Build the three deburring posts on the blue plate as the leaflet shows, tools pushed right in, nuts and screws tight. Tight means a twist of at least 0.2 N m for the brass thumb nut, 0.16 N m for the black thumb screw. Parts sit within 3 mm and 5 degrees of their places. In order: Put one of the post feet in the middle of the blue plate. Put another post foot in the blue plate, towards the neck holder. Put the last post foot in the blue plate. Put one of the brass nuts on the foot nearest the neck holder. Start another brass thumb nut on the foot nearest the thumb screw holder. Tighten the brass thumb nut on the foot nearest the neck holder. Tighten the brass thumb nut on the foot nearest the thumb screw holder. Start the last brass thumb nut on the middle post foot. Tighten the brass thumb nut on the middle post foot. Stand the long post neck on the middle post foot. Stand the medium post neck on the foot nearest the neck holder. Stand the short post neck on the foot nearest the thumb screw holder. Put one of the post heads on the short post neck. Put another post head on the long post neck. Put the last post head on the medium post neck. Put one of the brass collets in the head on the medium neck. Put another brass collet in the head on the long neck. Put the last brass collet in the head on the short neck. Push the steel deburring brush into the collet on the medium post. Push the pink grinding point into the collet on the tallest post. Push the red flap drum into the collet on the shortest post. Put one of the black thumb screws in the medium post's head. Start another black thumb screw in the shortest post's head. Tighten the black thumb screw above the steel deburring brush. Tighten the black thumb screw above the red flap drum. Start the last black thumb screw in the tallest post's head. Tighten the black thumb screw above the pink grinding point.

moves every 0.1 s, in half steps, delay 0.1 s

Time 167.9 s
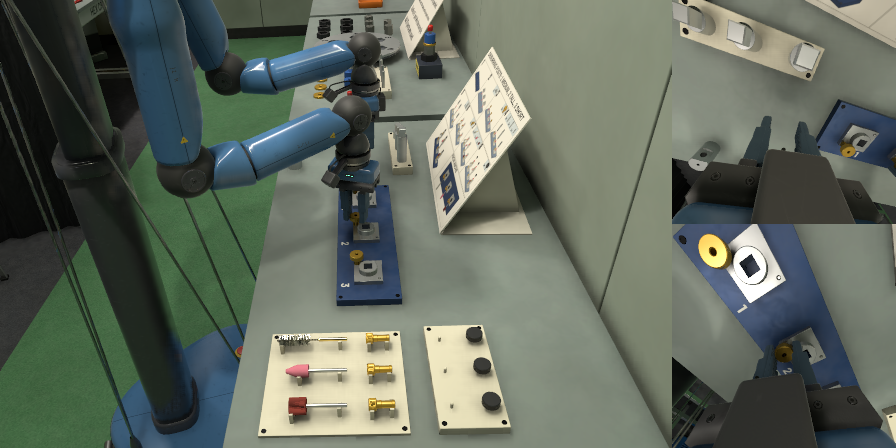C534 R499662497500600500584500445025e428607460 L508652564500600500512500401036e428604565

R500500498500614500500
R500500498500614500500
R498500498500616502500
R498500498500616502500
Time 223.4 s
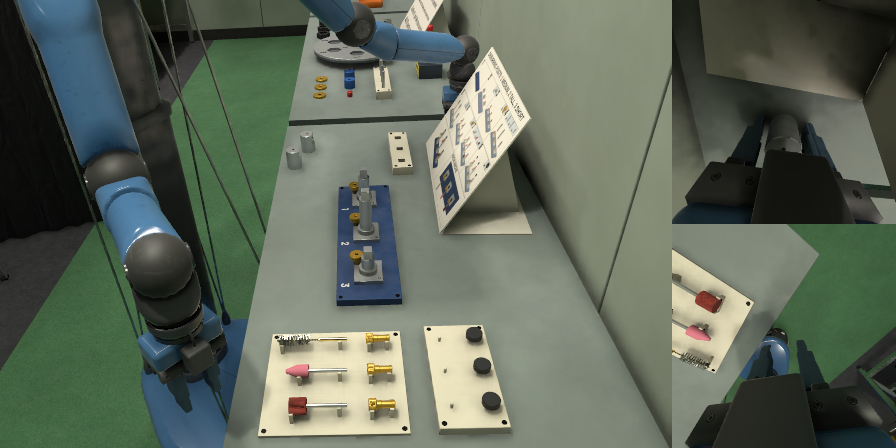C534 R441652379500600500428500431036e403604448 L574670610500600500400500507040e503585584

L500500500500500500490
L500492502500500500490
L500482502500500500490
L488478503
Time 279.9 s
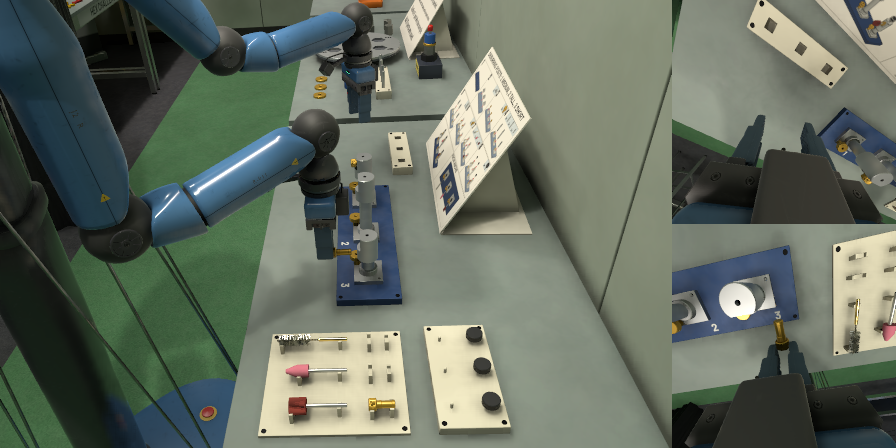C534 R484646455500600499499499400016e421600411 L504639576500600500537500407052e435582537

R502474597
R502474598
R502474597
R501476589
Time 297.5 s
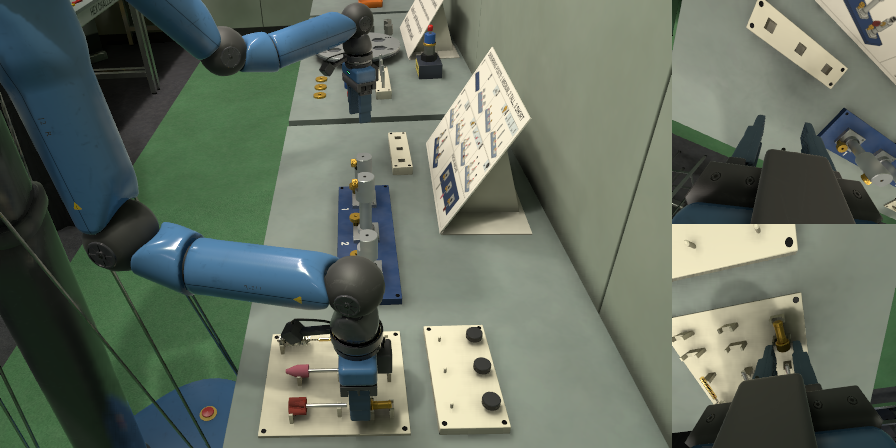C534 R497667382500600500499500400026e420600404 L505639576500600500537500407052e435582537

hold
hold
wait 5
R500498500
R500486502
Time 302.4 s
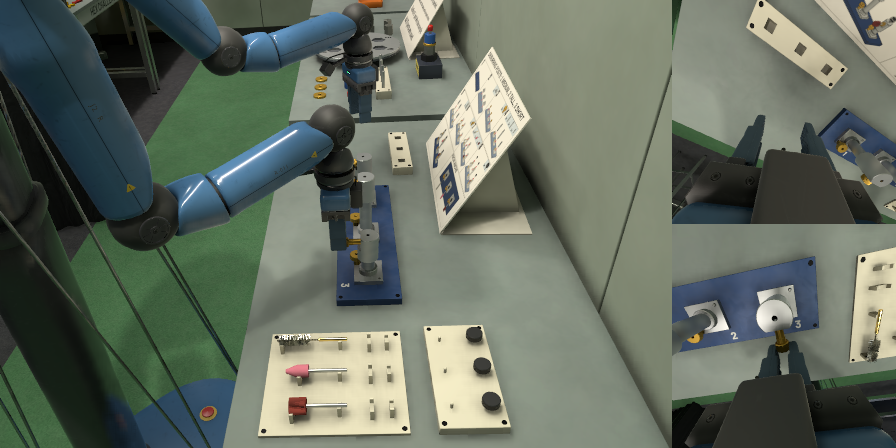C534 R491650458500600500498500400016e425599414 L505639576500600500537500407052e435582537

R518498500
R520498500
R518500500
R516498500
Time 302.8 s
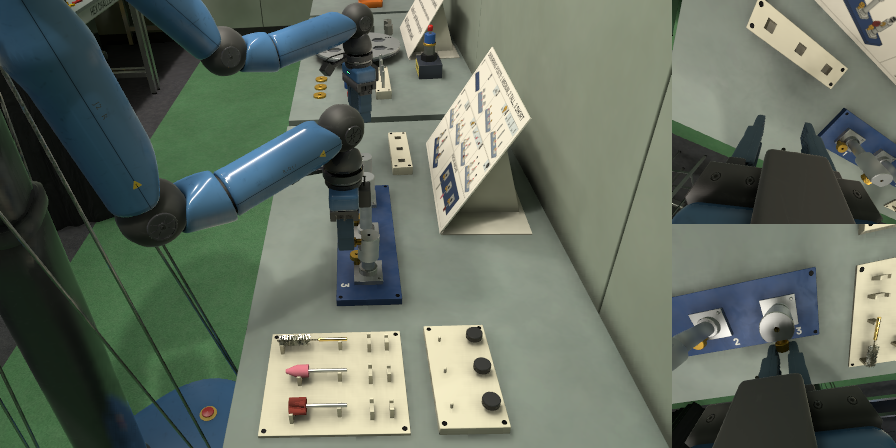C534 R495650458500600500498500400016e428599415 L505639576500600500537500407052e435582537

R508498499
hold
hold
R502500500500500498513
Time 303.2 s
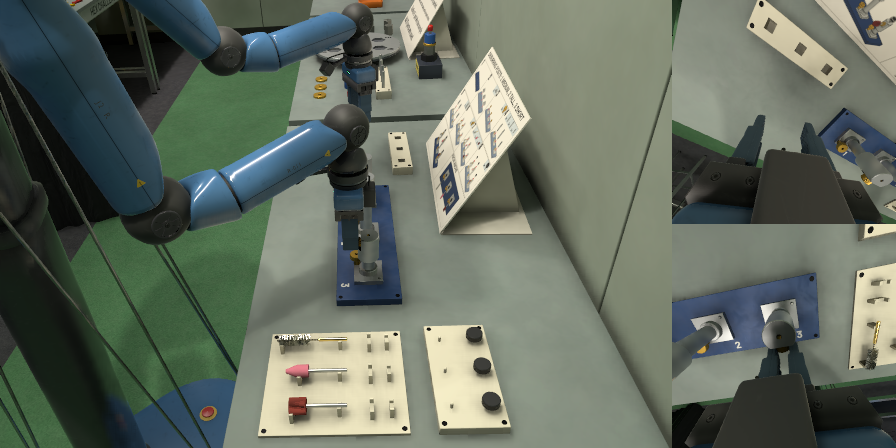C534 R496650458500600500498500400016e429598415 L505639576500600500537500407052e435582537

hold
hold
hold
hold
hold
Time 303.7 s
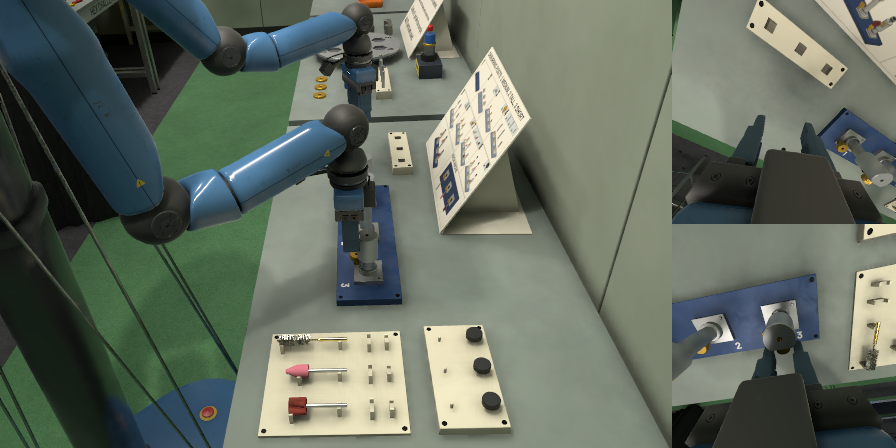C534 R496650458500600500498500400029e429598415 L505639576500600500537500407052e435582537

R492498499
R480498500
R469502492
R465504478
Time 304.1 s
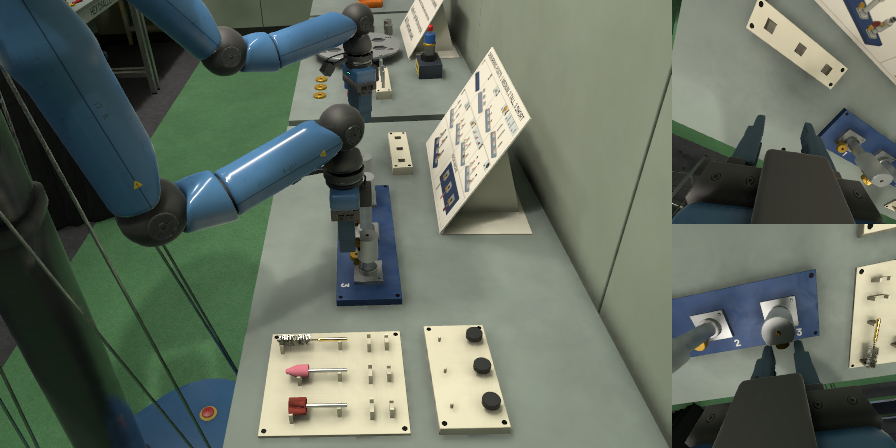C534 R492650458500600500498500400029e426599414 L505639576500600500537500407052e435582537

R467508458
R470512435
R470514419
R471516411500502500500
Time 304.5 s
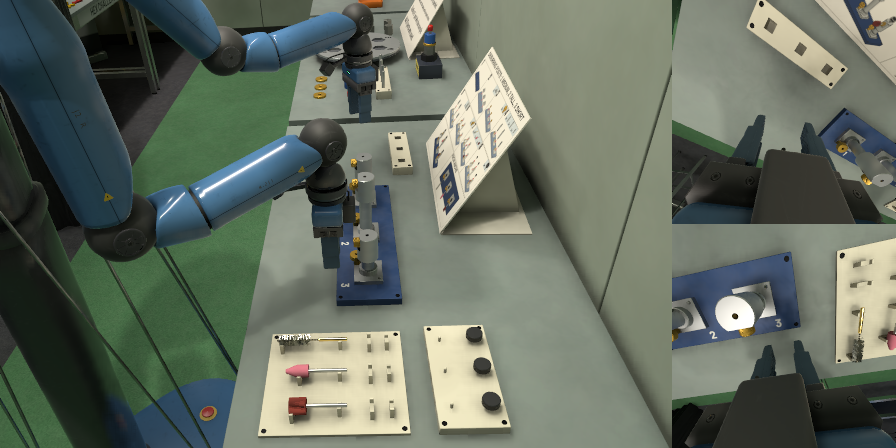C534 R485652445500600500498500400029e415600407 L505639576500600500537500407052e435582537

R471518409
R471516411
R473516413
R476520420
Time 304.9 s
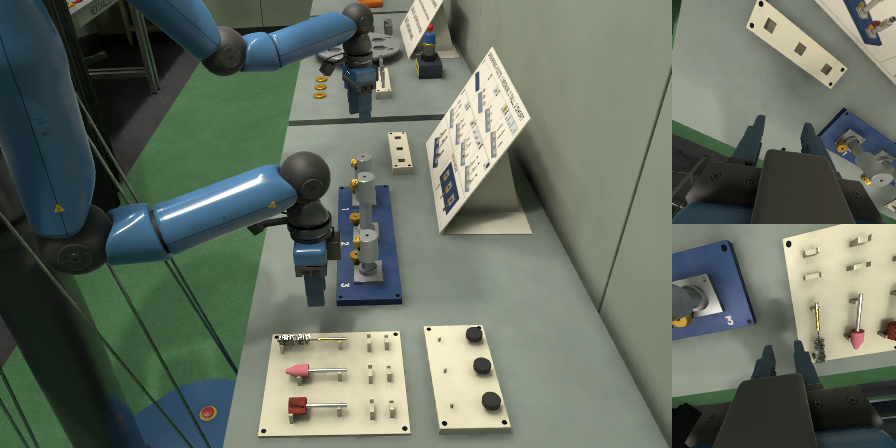C534 R479656425500600501498501400029e402600402 L505639576500600500537500407052e435582537

R480522436
R489522459498502500500
R496520480
R499514494
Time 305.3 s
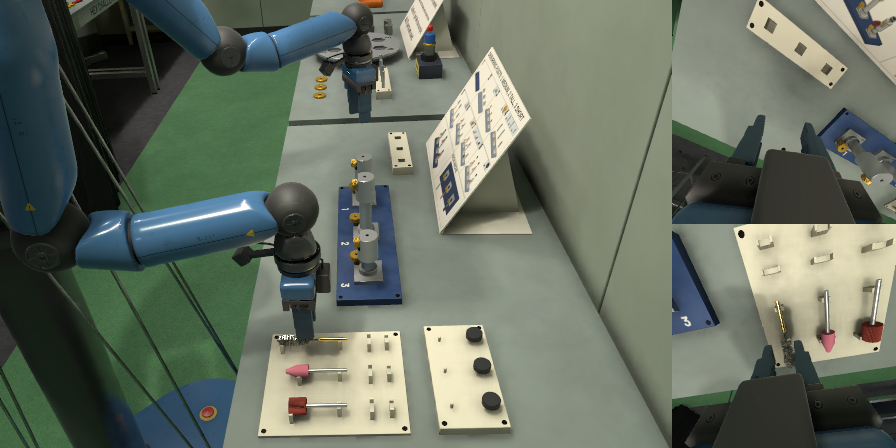C534 R476660415500600501497501400029e397599403 L505639576500600500537500407052e435582537

R500510498
R500506500
hold
hold
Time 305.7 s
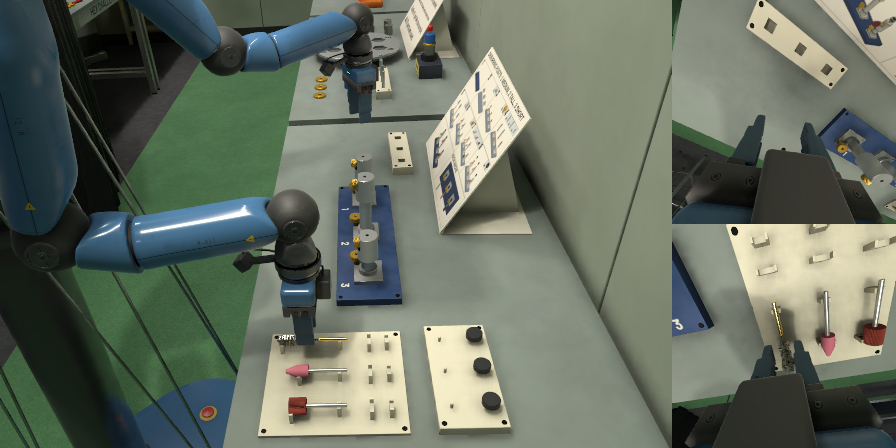C534 R476662415500600500497500400029e397599403 L505639576500600500537500407052e435582537

R500508500500498500500
R500518500
R500522500
R500520500
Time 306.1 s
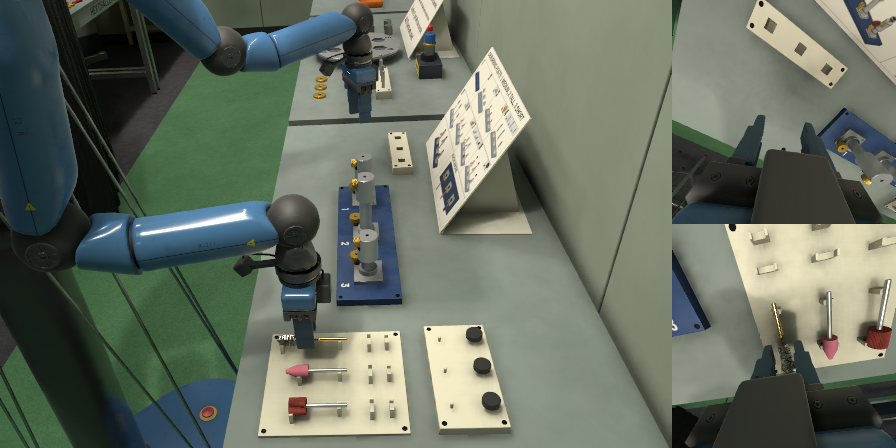C534 R476665415500600500498500400029e397599403 L505639576500600500537500407052e435582537

R500512500
hold
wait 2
R500500500500498500471
hold
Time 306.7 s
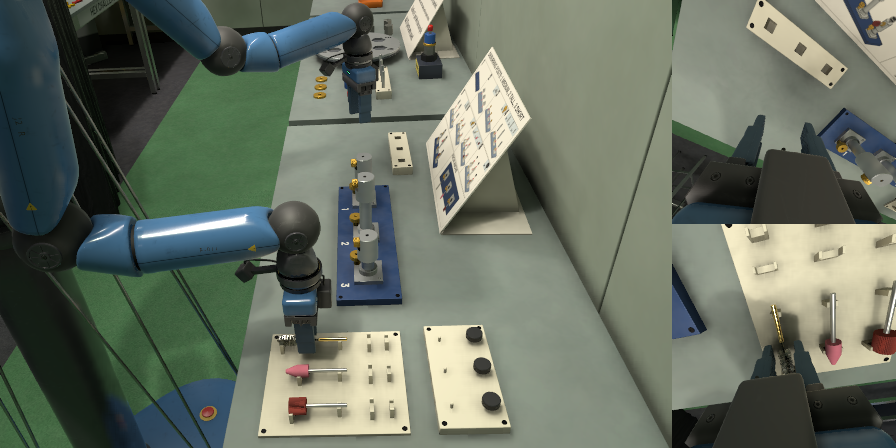C534 R476667415500600500498500400029e398599403 L505639576500600500537500407052e435582537

R500498500500500500500
hold
hold
hold
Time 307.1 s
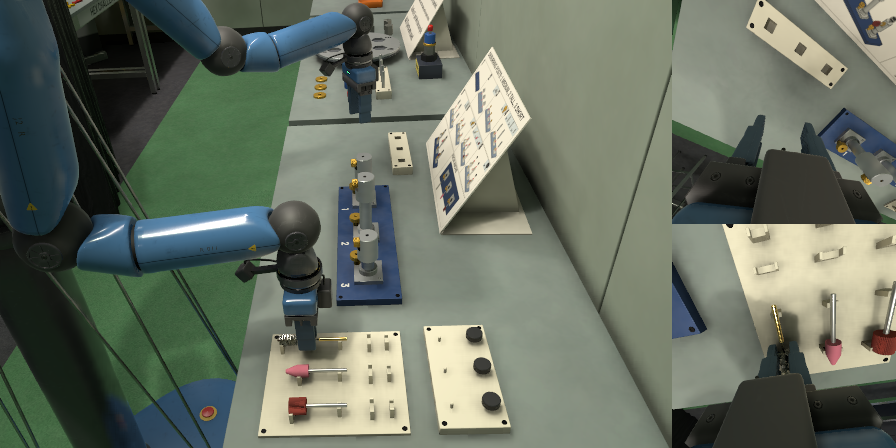C534 R476667415500600500498500400017e398599403 L505639576500600500537500407052e435582537

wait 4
R500488500
R499476506
R499470528
R498470553
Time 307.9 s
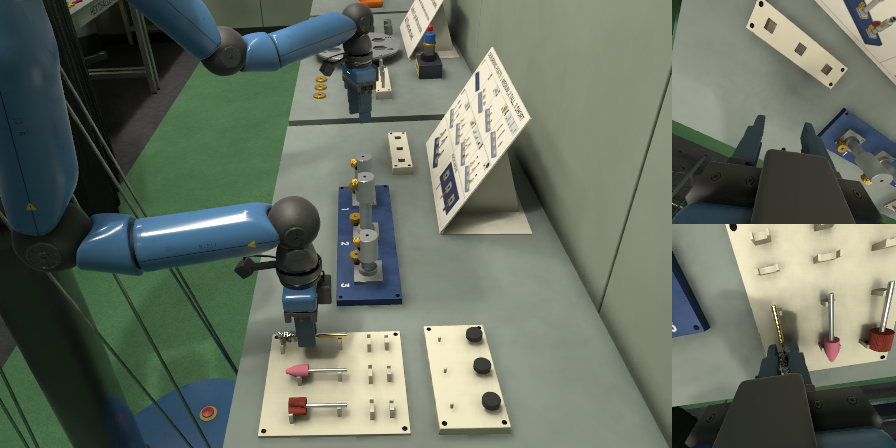C534 R476663418500600500498500400017e398599403 L505639576500600500537500407052e435582537

R499474577
R501480593
R502484598
R500484601
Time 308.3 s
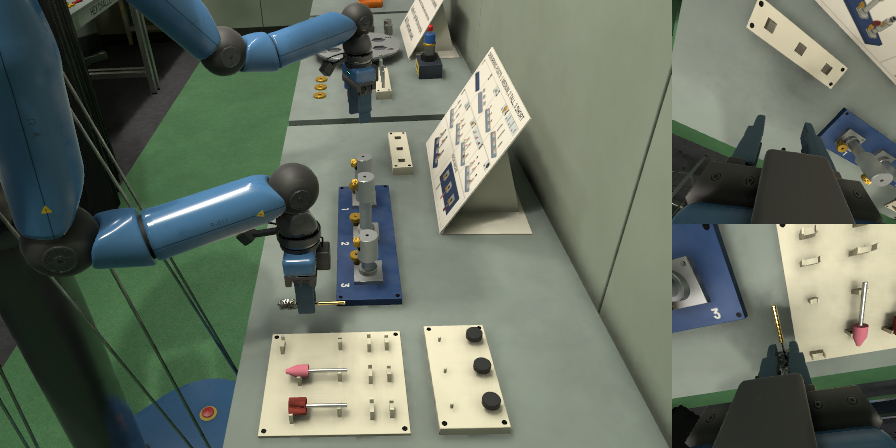C534 R476658434501600499498499400017e405600401 L505639576500600500537500407052e435582537

R500484601
R500484601
R498484601
R500482601
